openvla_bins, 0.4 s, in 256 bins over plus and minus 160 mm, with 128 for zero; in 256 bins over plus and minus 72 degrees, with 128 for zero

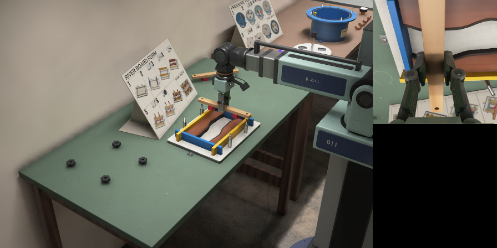R 148 -67 1780, 2 85 53, -58 44 -68, 23. Base. Camera 994, -1 -84 -54

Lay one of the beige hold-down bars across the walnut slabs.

128 134 132 128 128 128 0 128 128 128
